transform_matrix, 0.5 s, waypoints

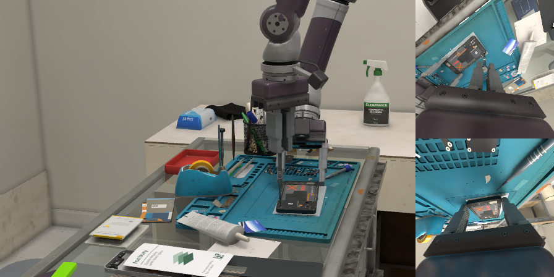R 402 74 25, -8 60 -80, -99 -14 0, 75. L 409 222 138, 0 0 -100, 65 76 0, 14. Base. Camera 121 1414 486, 33 -91 -26, -94 -33 -3
right matrix: 0.114 -0.990 -0.084 0.402 -0.791 -0.141 0.596 0.074 -0.602 -0.002 -0.799 0.025; gripper: 0.075
left matrix: -0.763 0.646 0.005 0.409 0.646 0.763 -0.002 0.222 -0.005 0.002 -1.000 0.138; gripper: 0.014
base: 0.000 0.000 0.000

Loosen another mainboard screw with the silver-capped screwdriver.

right matrix: 0.114 -0.990 -0.082 0.402 -0.790 -0.140 0.596 0.074 -0.602 -0.003 -0.799 0.025; gripper: 0.068
left matrix: -0.950 -0.311 0.000 0.408 -0.311 0.950 -0.004 0.221 0.002 -0.004 -1.000 0.136; gripper: 0.000
